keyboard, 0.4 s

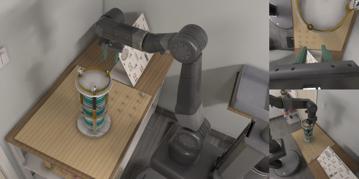R -11 898 929, -1 100 0, -97 -1 25, 43. Base. Camera 2066, 9 76 64, 99 -11 0

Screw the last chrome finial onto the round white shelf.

> d68 f51 w37 q31
